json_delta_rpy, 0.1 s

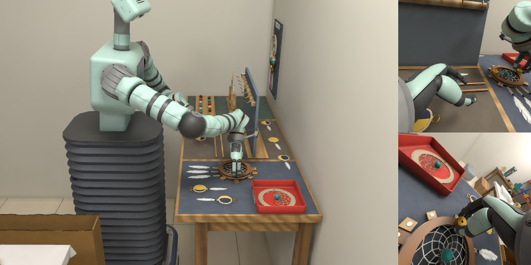R 485 -244 36, 0 0 -100, -17 -98 0, 20, tips 12 22 105, 20 53 106, 6 55 105. L 366 15 79, 18 -72 -67, -97 -25 0, 20, tips 13 -17 105, 13 -62 105, 5 -36 62. Base. Camera 345 -1509 798, 0 91 -42, 100 0 0

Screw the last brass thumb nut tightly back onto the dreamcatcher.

{"right": {"rotation": {"roll": 0.0, "pitch": 0.0, "yaw": -1.8}, "grip": 0.04, "thumb": {"thumb_x": 0.0, "thumb_y": 2.2, "thumb_z": -1.4}, "index": {"index_x": -0.1, "index_y": -1.0, "index_z": -0.7}, "middle": {"middle_x": -0.5, "middle_y": -1.5, "middle_z": -0.7}}, "left": {"grip": 0.25}}
